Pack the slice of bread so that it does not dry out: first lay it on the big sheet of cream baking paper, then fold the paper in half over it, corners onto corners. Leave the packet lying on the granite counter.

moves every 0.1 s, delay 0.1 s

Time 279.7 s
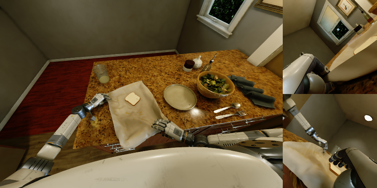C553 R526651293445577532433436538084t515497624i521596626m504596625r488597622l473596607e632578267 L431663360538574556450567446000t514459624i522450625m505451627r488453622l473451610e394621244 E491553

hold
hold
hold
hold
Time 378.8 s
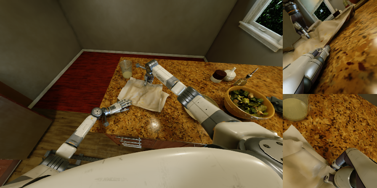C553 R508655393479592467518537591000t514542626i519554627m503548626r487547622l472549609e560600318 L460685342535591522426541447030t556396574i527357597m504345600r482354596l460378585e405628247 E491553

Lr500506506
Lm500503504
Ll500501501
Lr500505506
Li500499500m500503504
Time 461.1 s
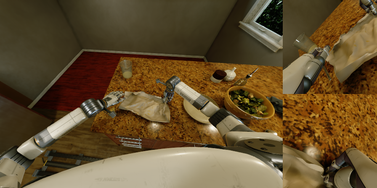C553 R547668359480588458537547580000t514541626i520550625m504548626r488547622l472549609e597610293 L457647331504598518462518409029t556396574i527357596m504347602r482355597l460377585e382610247 E491553

L516519474510493495500
L514521476507494496500
L511524479506495497500
L508524482505496497500e512511469
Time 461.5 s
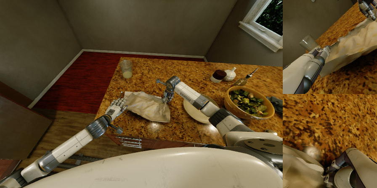C553 R547668359480588458537547580000t514541626i520550625m504548626r488547622l472549609e597610293 L463656320508595530473531409029t556396574i527357596m504347602r482355597l460377585e388618230 E491553

L504524486504497498500e509506476
L500523492e506504482
L497523496501500500500e505503486
L495523497501500500500e504502488
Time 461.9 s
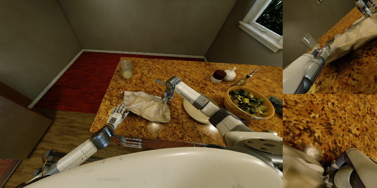C553 R547668360480588458537547580000t514541626i520550625m504548626r488547622l472549609e597610293 L463666315509593534476535410029t556396574i527357596m504347602r482355597l460377585e391620222 E491553

L495523497501500500500e504502489
L495523497501500500500e505502489
L495521498e506503490
L496519498501500500500e506503491
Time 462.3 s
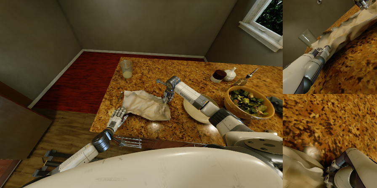C553 R547668359480588458537547580000t514541626i520550625m504548626r488547622l472549609e597610293 L461675314510593536476537410030t556396574i527356596m504347602r482355597l460377585e393621217 E491553

L496518498i500500501
L496517498
L498515499500500499500
L500514500500500498500
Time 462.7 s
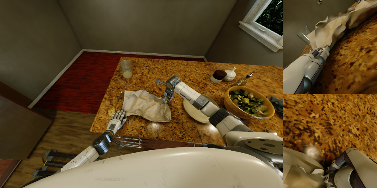C553 R547668359480588458537547580000t514541626i520550625m504548626r488547622l472549609e597610293 L460682313510592537476538411030t556396574i527356596m504347602r482355597l460377585e396622214 E491553

L500512500500499498500
L501511501500499498500i500501501
L501509500i500502502
L500506500499500499500
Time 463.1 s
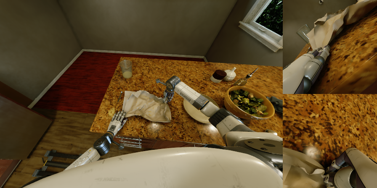C553 R547668360480589458537547580000t514541626i520550625m504548626r488547622l472549609e597610293 L460685313513592538478540411031t556396574i527355595m504345600r482354596l460377585e399624212 E491553

Lm500502503
Li500503504m500503504r501502503
Ll501501501
Li500504504r501503503
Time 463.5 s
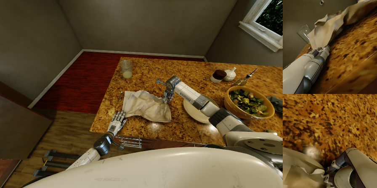C553 R547668360480589458537547580000t514541626i520550625m504548626r488547622l472549609e597610293 L460685313514591539478541411031t556396574i527355595m504345600r482354596l460377585e400624211 E491553

L498504500498500501500
L494504499i499504504m500503504
L491504497498500502500r500503503
L489504497i499504505m499503503
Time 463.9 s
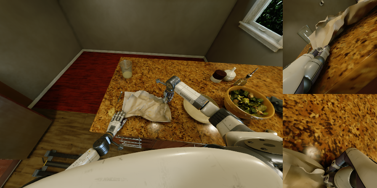C553 R546668360480588458537547580000t514541626i520550625m504548626r488547622l472549609e597610293 L458685312513591539477541412031t556396574i527356596m505345600r483355597l461377585e399623211 E491553

L489504497498500502500r499503504
L489504497r499503504l499500500
L489504497498499502500m498505505
L488504497i498505506
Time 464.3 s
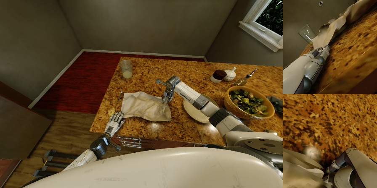C553 R546668360479588458537547580000t514541626i520550625m504548626r488547622l472549609e597610293 L454685311511591539475541412031t556396574i528356596m505346601r483355598l460378585e397622209 E491553

L488504497498499502500r498502503
L489505497i497505506m499504505
L491505498498499501500m499504505r498501501
Lr499505505
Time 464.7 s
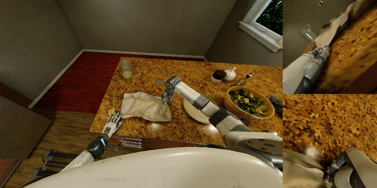C553 R546668360479588458537547580000t514541626i520550625m504548626r488547622l472549609e597610293 L451685310510591540474541412030t556396574i527356596m505347602r482355598l460378585e395620207 E491553

Li498504505m499504504r500506506
Lr499501500
Li499504504r499500499
Lr498500498
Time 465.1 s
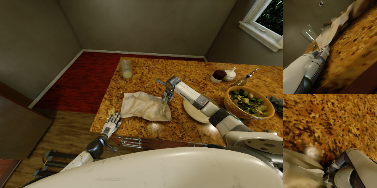C553 R546668360479588458537547580000t514541626i520550625m504548626r488547622l472549609e597610293 L450685310509591541474542413029t556396574i526357597m505348603r483357600l460378585e395620207 E491553

Lm498502503r498500498
Li499504503r498500498
Lm498502503r498500497
Li499505504m499502502r498500497
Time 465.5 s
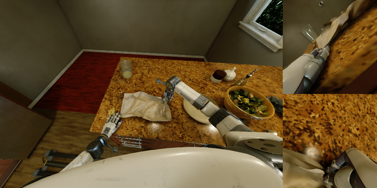C553 R546668360479588458537547580000t514541626i520550625m504548626r488547622l472549609e597610293 L450685310509591540474541413030t556396574i526356596m504347602r482356599l460378585e395620207 E491553

Lr499500496
L499504501i500504504r500500498
Li500503503r501501502
Lm499502501r501500502
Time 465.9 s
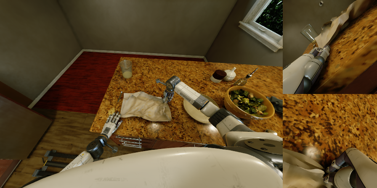C553 R546668360480589458537547580000t514541626i520550625m504548626r488547622l472549609e597610293 L450685310509591540475541413029t556396574i527357596m504347603r481356596l460378585e395620207 E491553

Li500504505m499502501r501500502
L499502500m499502501r501501502
L499493500495499501500i499505506m499502500r501500501e482491514
L499484500494499502500i499504505r500499500e473485520
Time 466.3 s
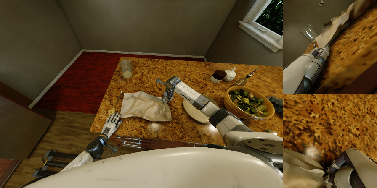C553 R546668360480588458537547580000t514541626i520550625m504548626r488547622l472549609e597610293 L450684310509592539475540412028t556396574i527359599m504348604r482357598l460378585e393619208 E491553

L499477501494500502500i499502503m499498496e473483520
L501475501495500501500i500497497m500497497e478486516
L503475504i501496496m501498499
L506475510499501500500i501496496
